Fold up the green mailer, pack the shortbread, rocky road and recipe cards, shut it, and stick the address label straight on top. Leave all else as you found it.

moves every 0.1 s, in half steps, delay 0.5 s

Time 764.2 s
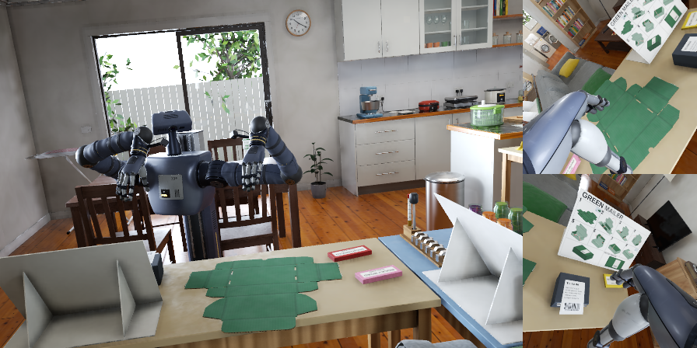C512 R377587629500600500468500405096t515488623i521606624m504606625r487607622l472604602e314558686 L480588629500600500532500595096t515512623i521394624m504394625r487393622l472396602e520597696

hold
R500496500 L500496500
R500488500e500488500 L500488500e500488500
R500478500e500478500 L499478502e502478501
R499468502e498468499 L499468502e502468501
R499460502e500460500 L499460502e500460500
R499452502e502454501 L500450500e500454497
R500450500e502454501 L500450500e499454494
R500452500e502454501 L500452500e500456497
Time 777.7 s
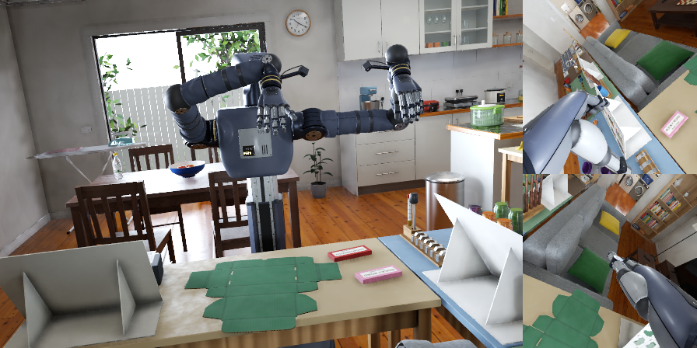C512 R507536565500600500496500400019t559602576i526628610m505644612r483640601l461620589e430506602 L606537594500600500504500600096t515512623i521394624m504394625r487393622l472396602e626546670

Rr500495498
Rl500498499
Rl500499499 Li499500500m500508500r500503501
Li497500500m500530494r500525500l501510505
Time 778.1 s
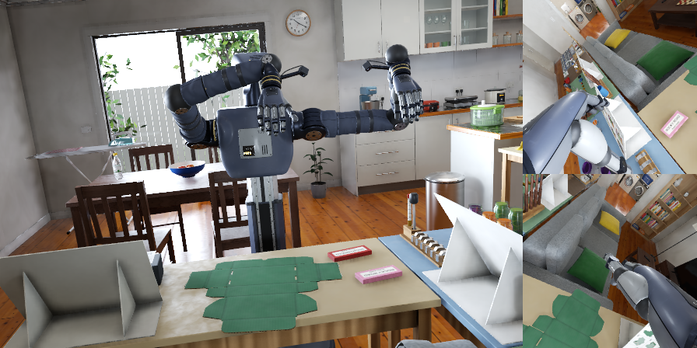C512 R507536565500600500496500400000t563597579i524583607m505588613r487583608l468574595e430506602 L606537594500600500504500600096t515512623i521394624m504394625r487393622l472396602e626546670

Li495500500m501553474r501555484l504540505
Li495500500m502551453r502559458l507562483
Lm502529457r502537446l506551456
Lr501512463l503524456
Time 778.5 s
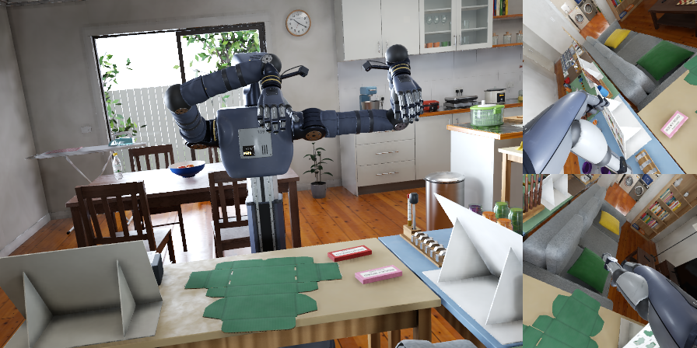C512 R507536565500600500496500400000t565596580i524581605m505584611r487578606l468569591e430506602 L606537594500600500504500600096t515512623i521394624m504396625r487394622l472396602e626546670

Ll500502474
Lr501500496l500500494
Ll501500498
Ll501500498
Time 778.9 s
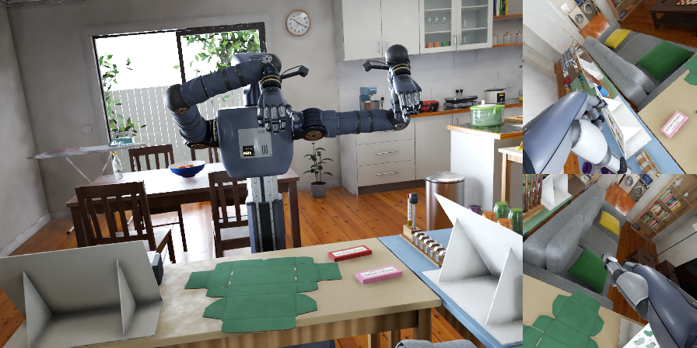C512 R507536565500600500496500400000t565596580i524581605m505584611r487578606l468568591e430506602 L606537594500600500504500600072t515512623i515395624m506455582r489459582l478459586e626546670

Ll500499498
R500500500
R504504501503498497500
R512508504506496492500
R518514509509494489500e498508496
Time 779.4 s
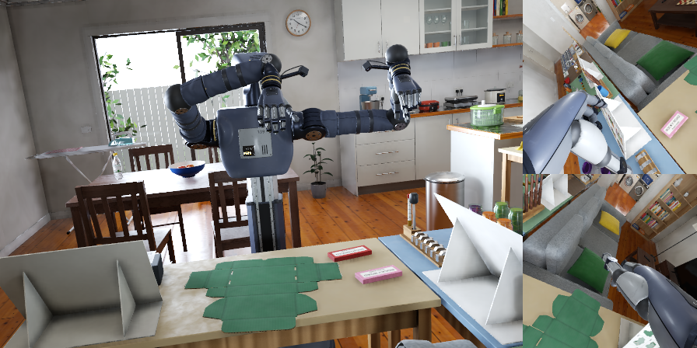C512 R507536565500600500496500400000t565596580i524581605m505584611r487578606l468568591e430506602 L606537594500600500504500600072t515512623i515395624m506456575r490460566l479462560e626546670

R524518512513494484500e495508496
R532520515516492480500e495514493
R539522518520490475500e495520491
R545520523524490470500e496524489
R552518528528490466500e494528488
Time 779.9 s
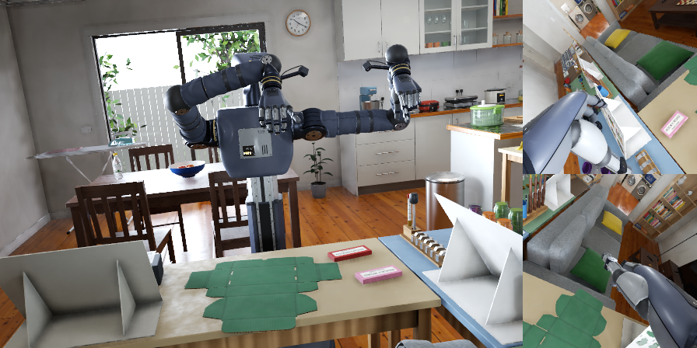C512 R509537566504600503498503400000t565596580i524581605m505584611r487578606l468568591e430508601 L606537594500600500504500600072t515512623i515395624m506456575r491460566l478461560e626546670

R555514534531492461500e492530488
R557506538536492455500e490534487
R560494538540494450500e490538487
R558482536544498448500e490542487
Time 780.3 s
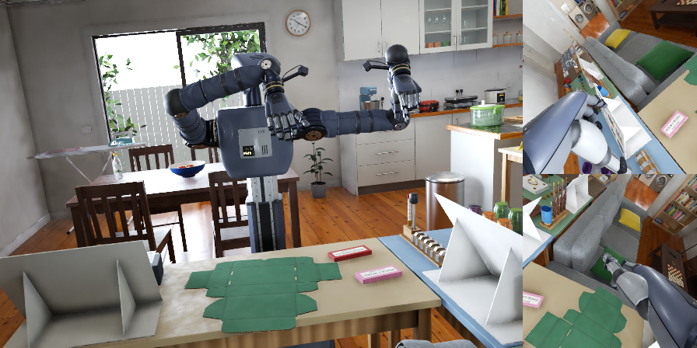C512 R516542569517597515505514401000t565596580i524581605m505584611r487578606l468568591e429510600 L606537594500600500504500600072t515512623i515395624m506456575r491460566l478461560e626546670

R556470532548502444500e490546487
R552456524553506440500e489548488
R544444509557510438500e488552490
R530434491560514438500e486556492
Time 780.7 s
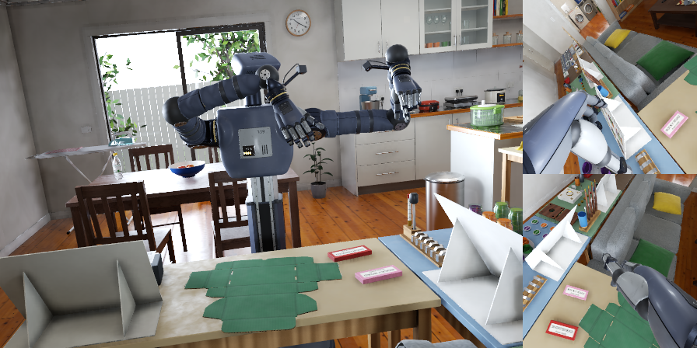C512 R532544578545579542521536409000t565596580i524581605m505584611r487578606l468568591e427519597 L606537594500600500504500600072t515512623i515395624m506456575r491460566l478461560e626546670

R518430471564520436500e485558493
R504430447570526435500e487560494
R489438422573530438500e486562499
R470454397576536440500e484562500
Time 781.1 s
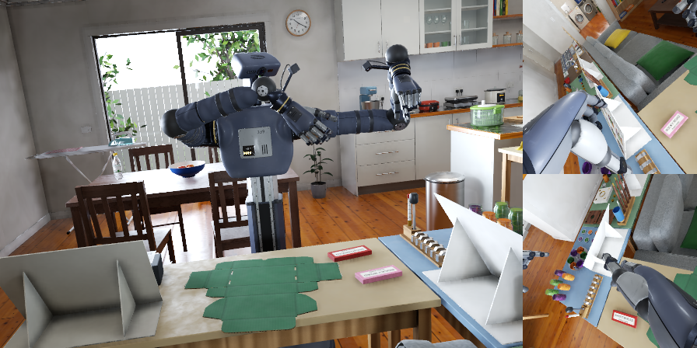C512 R544536585569540561537553423000t565596580i524581605m505584611r487578606l468568591e426527595 L606537594500600500504500600072t515512623i515395624m506456575r491460566l478461560e626546670

R452476377582540443500e485566503
R438504363585542445500e488568506
R424538355586546451500e488566508
R411578355588550458500e486564512
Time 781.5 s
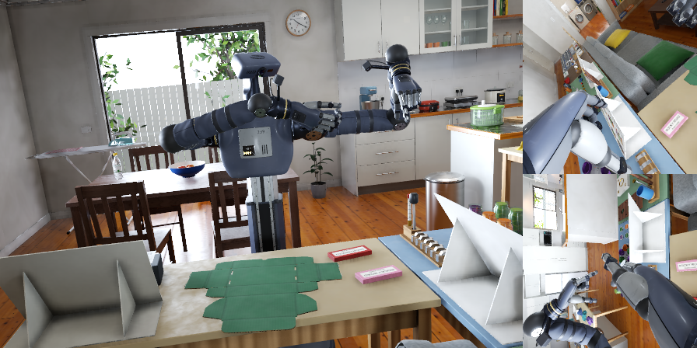C512 R548516576581466549558563448000t565596580i524581605m505584611r487578606l468568591e423542593 L606537594500600500504500600072t515512623i515395624m506456575r491460566l478461560e626546670

R402616363590552462500e487560513
R397648382590554464500e489562517
R394678408592554471500e489562520
R390706435599552472500e490564522
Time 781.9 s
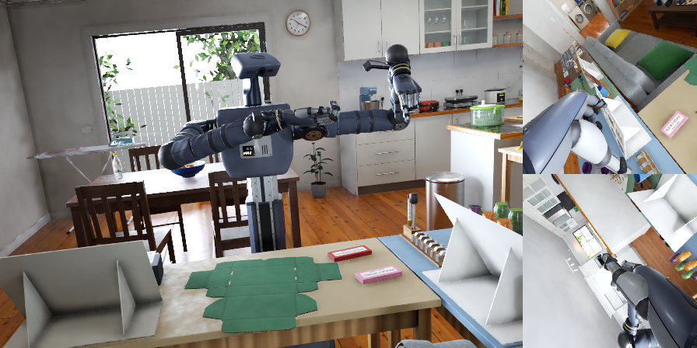C512 R536512546562422489572561467000t565596580i524581605m505584611r487578606l468568591e420556594 L606537594500600500504500600072t515512623i515395624m506456575r491460566l478461560e626546670

R391714464606550454500e487564526
R406680486597544434500e487556526
R427634495578542424500e488544524
R442608502564540426500e490536522
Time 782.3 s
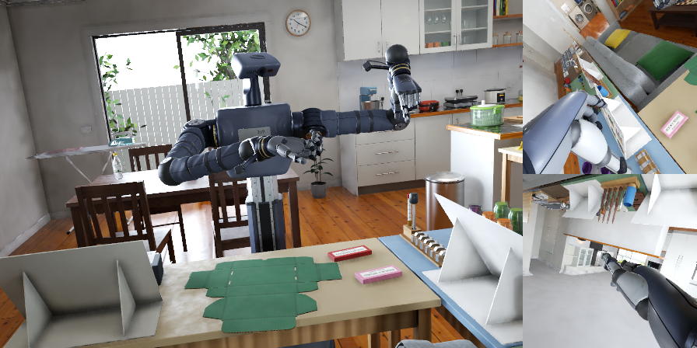C512 R516535518528436429578559477000t565596580i524581605m505584611r487578606l468568591e418566597 L606537594500600500504500600072t515512623i515395624m506456575r491460566l478461560e626546670

R451596510559540429500e490534522
R456590513557542433500e490534522
R461584517551542436500e491532521
R464578520548542441500e490530522
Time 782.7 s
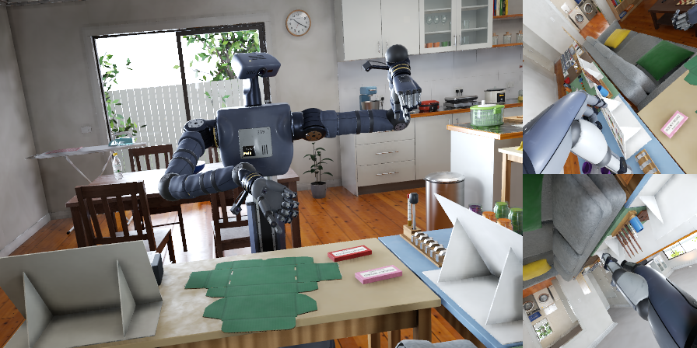C512 R492581508485503401590542488000t565596580i524581605m505584611r487578606l468568591e414580602 L606537594500600500504500600072t515512623i515395624m506456575r491460566l478461560e626546670

R470570522547542445500e491526521
R474564523543540450500e492522519
R475556521539538454500e492522519
R478548521535536459500e492520519
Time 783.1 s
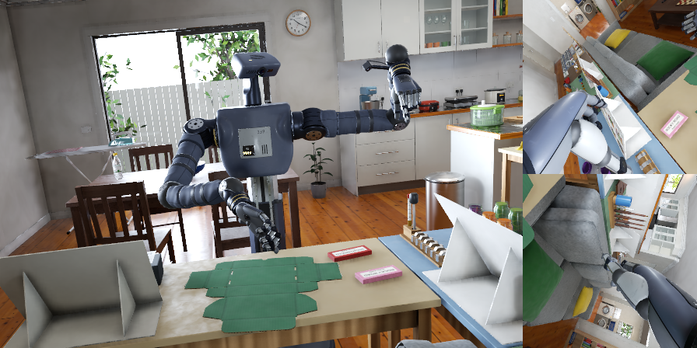C512 R480606510474558423595499468000t565596580i524581605m505584611r487578606l468568591e412588607 L606537594500600500504500600072t515512623i515395624m506456575r491460566l478461560e626546670

R481544518532532464500e493518518
R483538517529530467500e495514516
R487532516525528472500e494512513
R489526514522524476500e496512512
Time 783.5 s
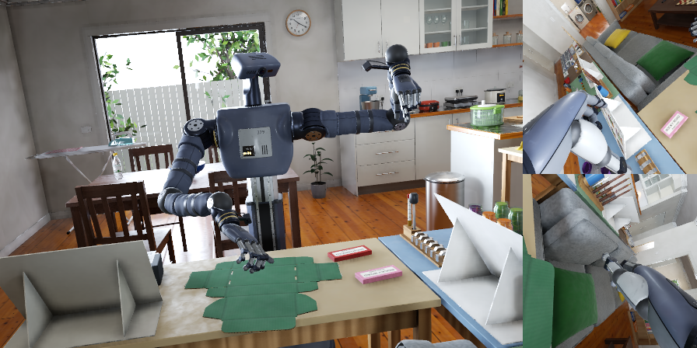C512 R474623516487589456574479436000t565596580i524581605m505584611r487578606l468568591e410593612 L606537594500600500504500600072t515512623i515395624m506456575r491460566l478461560e626546670

R488520511518518481500e497510510
R491516508513514484500e497506507
R493512505509512489500
R496506505505508494500
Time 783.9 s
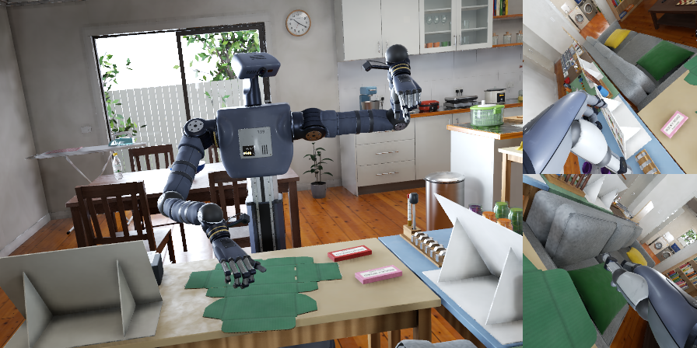C512 R470634522509598483545481413000t565596580i524581605m505584611r487578606l468568591e408598617 L606537594500600500504500600072t515512623i515395624m506456575r491460566l478461560e626546670

hold
R500500500
hold
R500500500
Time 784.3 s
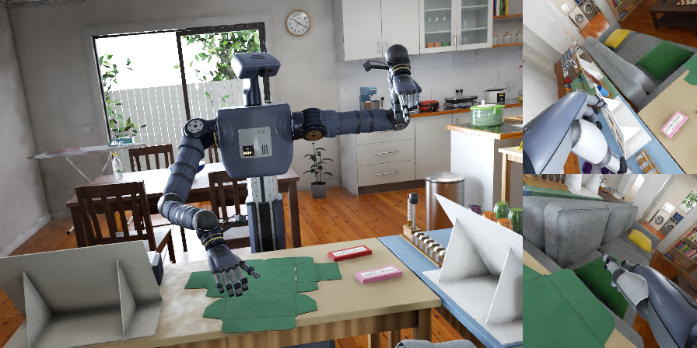C512 R468639524522597493530486406000t565596580i524581605m505584611r487578606l468568591e408600619 L606537594500600500504500600072t515512623i515395624m506456575r491460566l478461560e626546670

hold
hold
hold
hold
Re498500499 Le499506492
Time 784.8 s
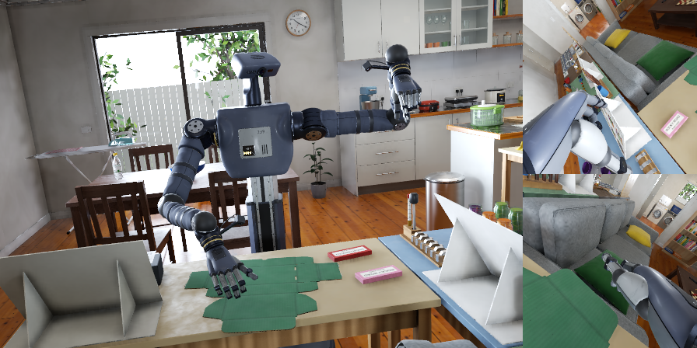C512 R468639525523597494528487405000t565596580i524581605m505584611r487578606l468568591e408600619 L606537594500600500504500600072t515512623i515395624m506456575r491460566l478461560e626546670

hold
Re501500498 Le499508492
hold
Le498506493
hold
Re500500500 Le500508490
hold
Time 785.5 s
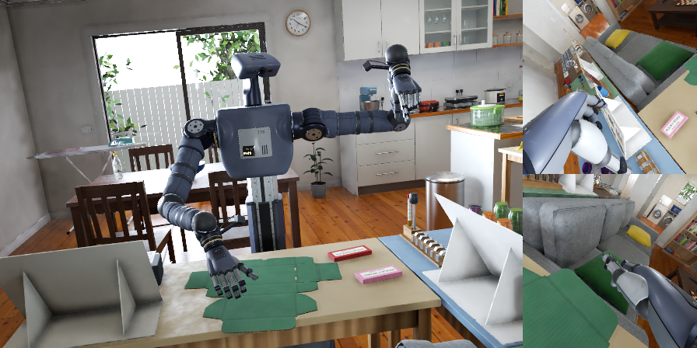C512 R468639525523597494528487405000t565596580i524581605m505584611r487578606l468568591e407600619 L606537594500600500504500600072t515512623i515395624m506456574r491460566l478461560e626547668

Re500498500 Le499508489
hold
Le499510489
hold
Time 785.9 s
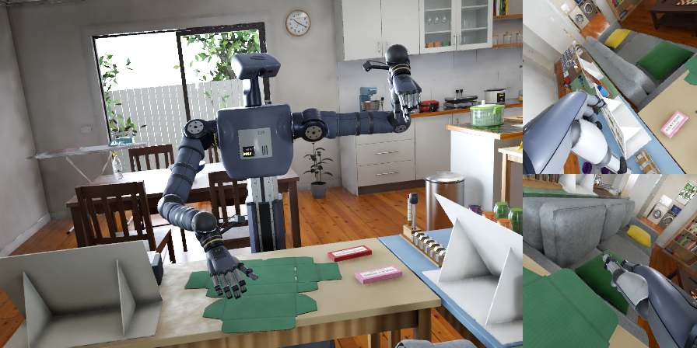C512 R468639525523597494528487405000t565596580i524581605m505584611r487578606l468568591e407601619 L606537594500600500504500600072t515512623i515395624m506456574r491460566l478461560e625548667

Le499510489
Le498512486
Le496512479
hold
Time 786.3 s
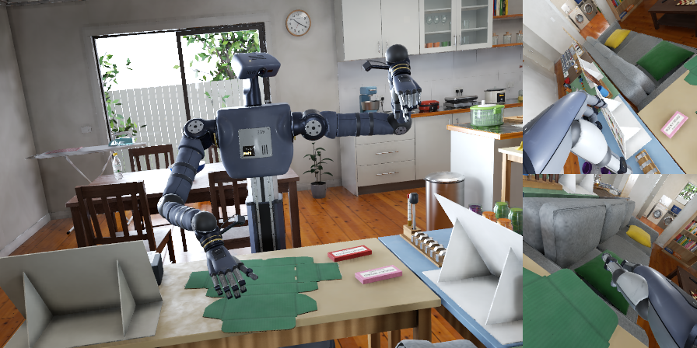C512 R468639525523597494528487405000t565596580i524581605m505584611r487578606l468568591e407600619 L606537594500600500504500600072t515512623i515395624m506456574r491460566l478461560e625550665

Le497508485
hold
hold
hold
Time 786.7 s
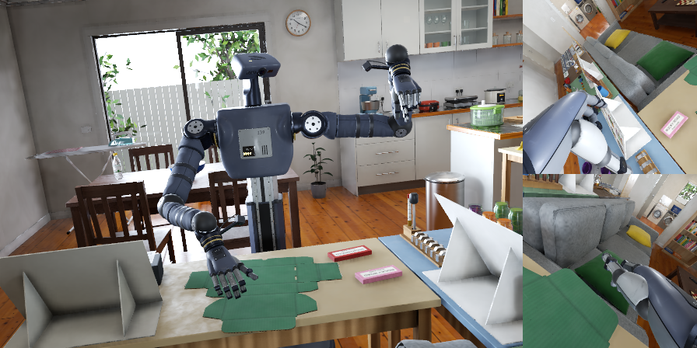C512 R468639525523597494528487405000t565596580i524581605m505584611r487578606l468568591e407601619 L606537594500600500504500600072t515512623i515395624m506456574r491460566l478461560e625552662

hold
hold
hold
hold
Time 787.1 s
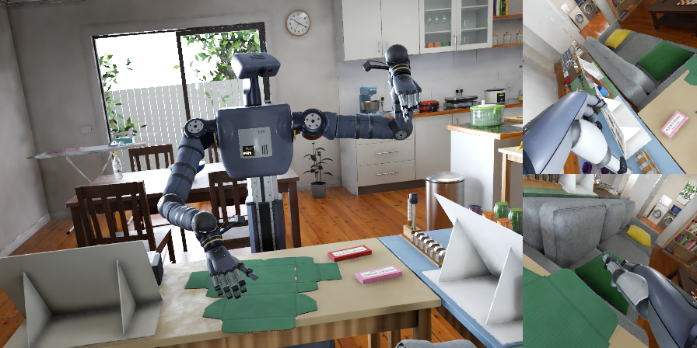C512 R468639525523597494528487405000t565596580i524581605m505584611r487578606l468568591e407600619 L606537594500600500504500600072t515512623i515395624m506456574r491460566l478461560e624554659

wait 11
L468528485500508500500t500496501i500504501
L437558467500516500500i500508502l500500499
L424568460500518500500t500490502i500512503m500500498r500500498l500500498
L426566461500518500500t500498500i500500501m500501500r499500500l501500500
L428568462499518502500
L428568462499516502500m500500501r500500501l500500501
L426566461499518502500t500502500
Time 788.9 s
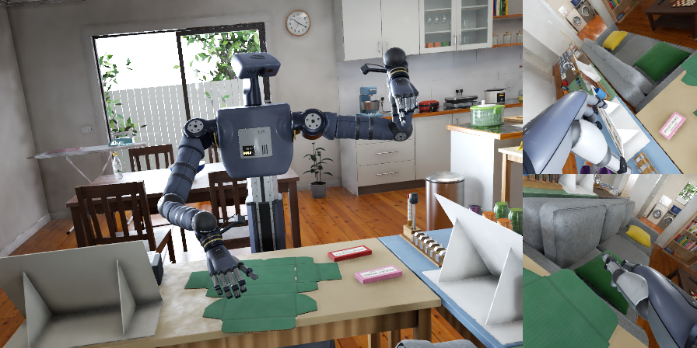C512 R468639525523597494528487405000t565596580i524581605m505584611r487578606l468568591e407600619 L599543591500600500510500599067t515509624i515399625m506456574r491460566l478461560e624557658

L426566461499518502500e500490487
L426566461499518502500e487526459
L427566460499518502500e473556438
L426566458499518502500
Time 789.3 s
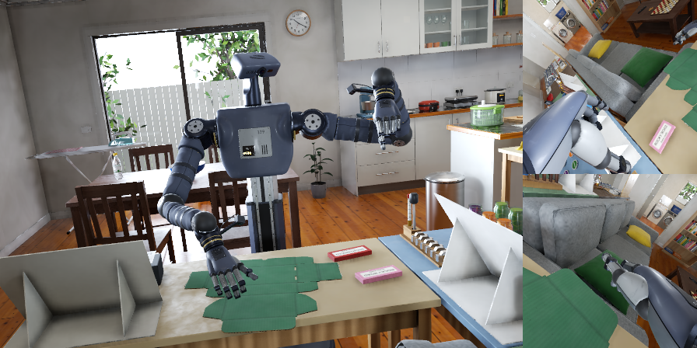C512 R468639525523597494528487405000t565596580i524581605m505584611r487578606l468568591e407600619 L583558582500600500523499597063t515507624i515399625m506457574r490460566l479461560e623559657

L426568461499518502500
L426566464498518499500
R499500502501500498500 L428566462498516499500
L426566461499516502500
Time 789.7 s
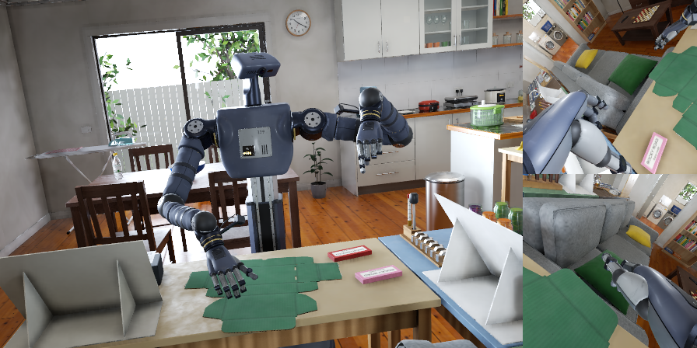C512 R468639525523597494528487405000t565596580i524581605m505584611r487578606l468568591e407600619 L567573574500600501537499593065t515508624i515399625m506456574r490460566l478461560e621564649

L426566461499518502500
L428566462498518499500
R501502498 L429566464498518499500
R499512489 L428566462499518502500
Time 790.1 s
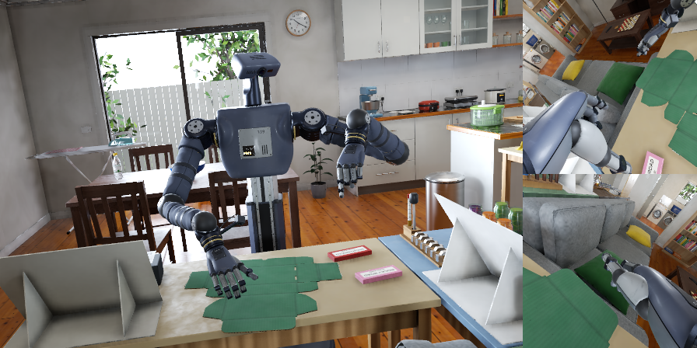C512 R468639525523597494528488405000t565596580i524581605m505584611r487578606l468568591e407600619 L551588565501600501549499587065t515508624i515399625m506456574r490460566l478461560e611576637

R496522476 L428566462499516502500
R495528471 L429568461499516502500
R495528471 L429568461499518502500
R496528473 L429566464497518500500
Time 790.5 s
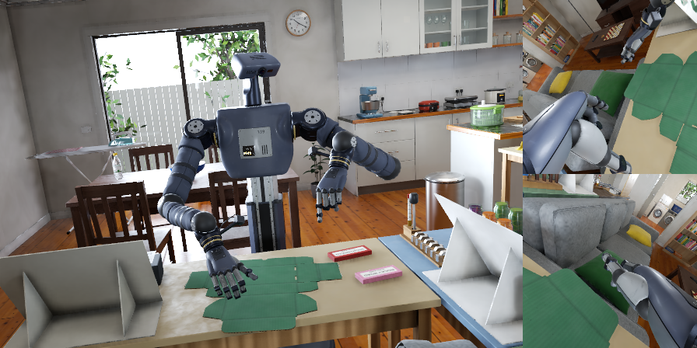C512 R468640525524597494528488405000t565596580i524581605m505584611r487578606l468568591e407600619 L536601558501600501559499580065t515508624i515399625m506456574r490460566l478461560e603584630

R496526479 L432566466498516499500
R495526483499502502500 L438568468500514500500
R497526488 L444572471499512502500
R499524492 L453576475499508502500
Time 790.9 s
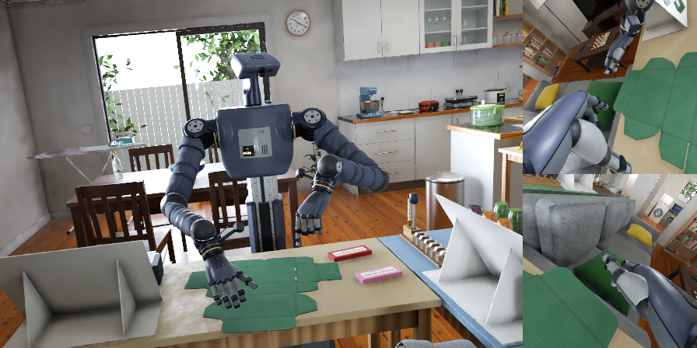C512 R467645520524597495528488405000t565596580i524581605m505584611r487578606l468568591e411599617 L520616549500600501570499572065t515508624i515399625m506456574r490460566l478461560e590592622

R501522493 L461578482
R500522497 L469580488
R500522497 L476580491497500500500
R500522497 L488566496
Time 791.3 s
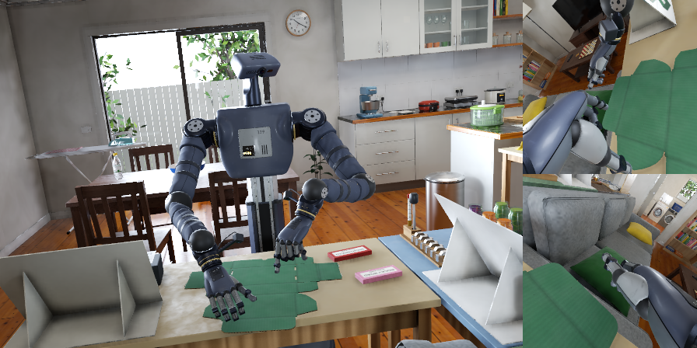C512 R466652515523597494527488405000t565596580i524581605m505584611r487578606l468568591e417597613 L504633541500600501579499562065t515508624i515399625m506456574r490460566l478461560e573597615

R500518497 L498548499
R500512500 L501534498
L503528500
L502522501
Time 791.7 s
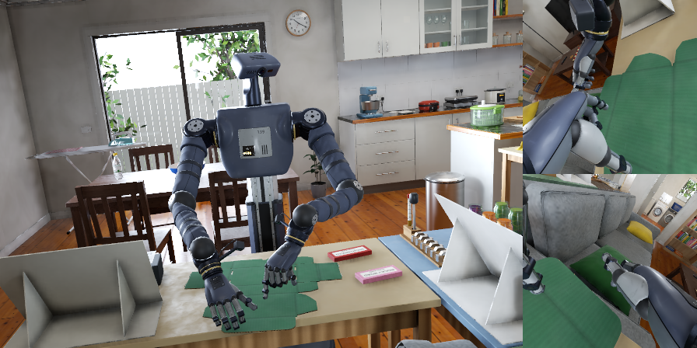C512 R466656514523597494527488405000t565596580i524581605m505584611r487578606l468568591e419597612 L497648538500600501580499560065t515508624i515399625m506456574r490460566l478461560e565601614

L503528503
L503528503t500498501
R501504496
Lt500496501
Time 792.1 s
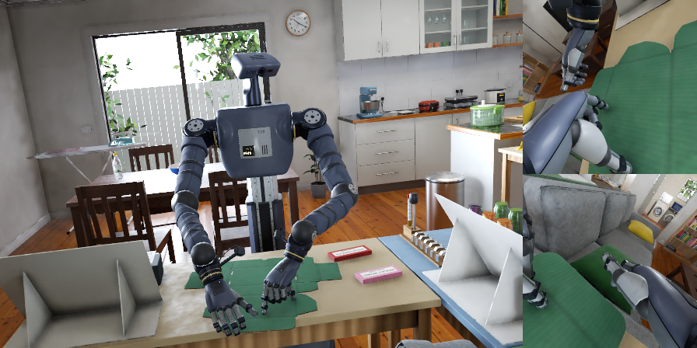C512 R466659513523597494527488405000t565596580i524581605m505584611r487578606l468568591e422597612 L495659538500600500580500560066t515508624i515399625m506456574r490460566l478461560e561603615

Li500498500
Lt500495501
Li500497499
R499504494 Li501498499
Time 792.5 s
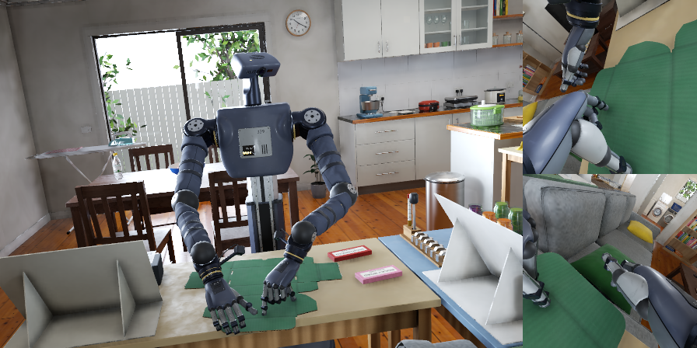C512 R466659514523597494527487405000t565596580i524581605m505584611r487578606l468568591e422597612 L495659538499600498580501560067t515510624i515400625m506456574r490460566l478461560e560603615

R499506492 Lt501491502i501504501m500500499r500500499l501500499
Lt501490503i501505502m500500497r500500497l501500497
Lt500491503i500503501
Lt500492502m500500497r500500497l500500497
